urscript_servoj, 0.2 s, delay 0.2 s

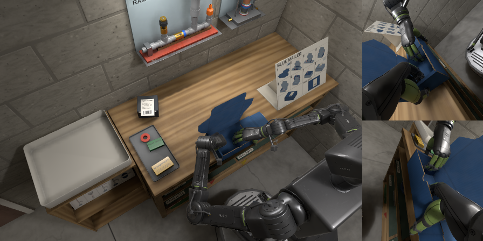R joints 49 44 -81 118 35 -48 28, 391 -55 792, 8 4 -100, 61 79 8, 96, tips 15 -12 123, 21 105 124, 3 107 125, -12 107 122, -28 105 102. L joints 35 34 -41 101 71 -75 -53, 445 107 822, 17 1 -99, 3 100 2, 18, tips 19 -31 122, 21 -63 123, 4 -65 123, -12 -68 122, -27 -70 110. Torso joints 408. Base. Camera 98 550 1990, 43 -28 -86, -53 -85 0
servoj([0.8497, 0.7764, -1.4060, 2.0571, 0.6140, -0.8419, 0.4850]) # right
rq_move(0) # right
set_thumb([0.015, -0.012, 0.123]) # right
set_index([0.021, 0.105, 0.124]) # right
set_middle([0.003, 0.107, 0.125]) # right
set_ring([-0.012, 0.107, 0.122]) # right
set_little([-0.028, 0.105, 0.102]) # right
servoj([0.6183, 0.5980, -0.7231, 1.7589, 1.2372, -1.3075, -0.9294]) # left
rq_move(207) # left
set_thumb([0.019, -0.031, 0.122]) # left
set_index([0.021, -0.063, 0.123]) # left
set_middle([0.004, -0.065, 0.123]) # left
set_ring([-0.012, -0.068, 0.122]) # left
set_little([-0.027, -0.070, 0.110]) # left
set_torso([0.408])
set_base([0.000, 0.000, 0.0000])

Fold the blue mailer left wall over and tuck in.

servoj([0.8743, 0.7517, -1.4373, 2.0124, 0.6928, -0.8720, 0.4438]) # right
rq_move(20) # right
set_thumb([0.013, -0.012, 0.123]) # right
set_middle([0.007, 0.094, 0.127]) # right
set_ring([-0.012, 0.106, 0.122]) # right
servoj([0.4773, 0.6404, -0.7177, 1.8584, 1.0227, -1.0244, -1.0408]) # left
rq_move(231) # left
set_thumb([0.019, -0.032, 0.122]) # left
set_index([0.021, -0.062, 0.123]) # left
set_middle([0.004, -0.066, 0.123]) # left
set_ring([-0.012, -0.069, 0.122]) # left
set_little([-0.027, -0.071, 0.110]) # left
set_base([0.000, 0.000, -0.0011])
